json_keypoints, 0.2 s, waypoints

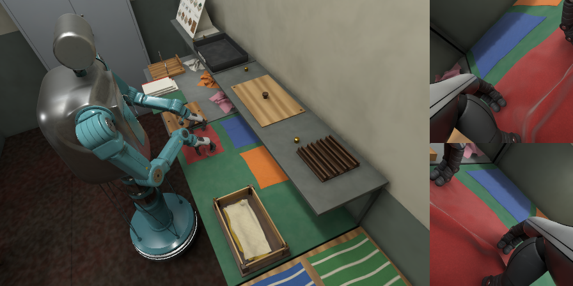R 405 -13 15, 1 0 -100, 100 1 1, 52, tips 15 13 124, 21 80 125, 4 80 125. L 420 167 18, -10 0 -99, -99 0 10, 49, tips 15 -13 124, 21 -78 125, 4 -78 125. Base. Camera 244 -928 1064, 16 66 -73, 93 -36 -12
{"right": {"points": [403.9, -12.6, 135.1, 368.7, -12.8, 14.9, 440.7, -12.4, 15.4], "thumb": [14.8, 13.4, 124.5], "index": [20.8, 80.5, 125.1], "middle": [3.9, 80.2, 125.5]}, "left": {"points": [433.0, 167.0, 137.5, 385.9, 167.0, 21.8, 454.9, 166.8, 14.6], "thumb": [14.8, -13.3, 124.4], "index": [21.1, -77.5, 125.3], "middle": [4.3, -77.9, 125.1]}, "base": [0.0, 0.0, 0.000]}

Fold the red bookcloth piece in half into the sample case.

{"right": {"points": [404.3, -13.1, 133.2, 368.9, -13.2, 13.0, 440.9, -13.0, 13.4], "thumb": [16.7, 13.9, 124.7], "index": [20.7, 80.0, 125.2], "middle": [3.5, 81.0, 125.2]}, "left": {"points": [443.6, 168.0, 136.5, 394.6, 168.0, 21.0, 467.4, 167.8, 13.3], "thumb": [14.8, -13.1, 124.0], "index": [21.1, -82.5, 125.3], "middle": [4.3, -80.9, 126.1]}}
